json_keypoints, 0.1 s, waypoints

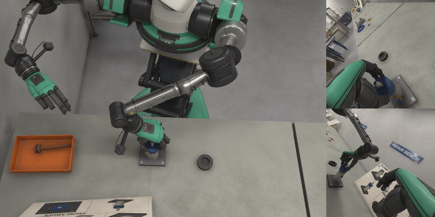R 525 -230 245, 29 50 -82, 38 72 57, 34, tips 15 22 124, 24 71 125, 6 71 126, -10 40 66, -22 39 59. L 513 74 119, -1 -1 -100, 22 -98 1, 40, tips 15 -18 124, 24 -74 125, 6 -73 125, -10 -43 56, -22 -42 51. Base. Camera 881 222 1163, -44 -13 -89, -31 95 1
{"right": {"points": [490.6, -289.7, 342.8, 515.0, -249.9, 229.0, 535.7, -210.6, 260.1], "thumb": [14.8, 22.2, 124.3], "index": [23.5, 71.4, 125.5], "middle": [5.9, 71.4, 125.6], "ring": [-9.7, 40.1, 66.0], "little": [-21.6, 39.4, 59.2]}, "left": {"points": [514.8, 76.3, 239.0, 519.9, 45.0, 119.4, 506.6, 103.9, 118.6], "thumb": [14.8, -18.1, 124.2], "index": [23.9, -74.0, 125.1], "middle": [6.1, -72.9, 125.3], "ring": [-9.8, -43.2, 56.1], "little": [-21.9, -42.2, 50.8]}, "base": [0.0, 0.0, 0.000]}

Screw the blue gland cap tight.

{"right": {"points": [491.5, -289.8, 343.1, 515.2, -250.6, 228.7, 536.4, -210.4, 260.3], "thumb": [14.8, 21.5, 124.2], "middle": [5.9, 71.6, 125.7], "ring": [-9.8, 40.1, 65.8], "little": [-21.2, 39.7, 58.4]}, "left": {"points": [514.6, 76.0, 235.0, 518.2, 52.3, 115.2, 508.4, 96.7, 114.8], "thumb": [21.2, -63.2, 106.1], "index": [20.4, -49.2, 117.0], "middle": [6.3, -52.4, 116.6], "ring": [-9.9, -43.4, 56.1], "little": [-21.6, -42.2, 50.7]}, "base": [0.1, -0.1, 0.000]}
